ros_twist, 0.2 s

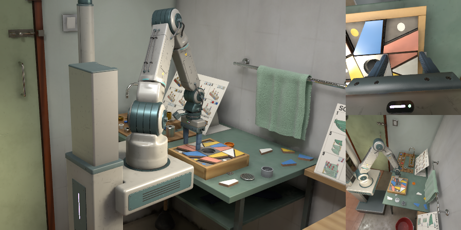R 432 149 69, 1 0 -100, 7 100 0, 72. Base. Camera -771 -1030 717, 65 70 -29, 74 -67 3

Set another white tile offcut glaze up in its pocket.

twist: {linear: {x: 0.000, y: 0.000, z: 0.010}, angular: {x: 0.00, y: 0.00, z: 0.00}}
gripper: {position: 0.081}
cmd_vel: {linear: {x: 0.000, y: 0.000}, angular: {z: 0.00}}
